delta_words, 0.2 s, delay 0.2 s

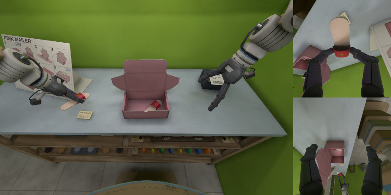R 235 347 315, -35 94 1, -4 0 -100, 126, tips 0 -75 146, 0 74 147. L -308 403 337, 21 92 32, -80 -2 60, 39, tips 0 27 146, 0 -28 146. Base. Head 0 50. Camera 531, 0 77 64, 100 0 0

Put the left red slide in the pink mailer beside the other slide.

R right 1 tipaway 0t500500499i500500500 L right 116 up 2 away 10 tipnear 2 cw 8 close 15t500487496i500519494 B500500500
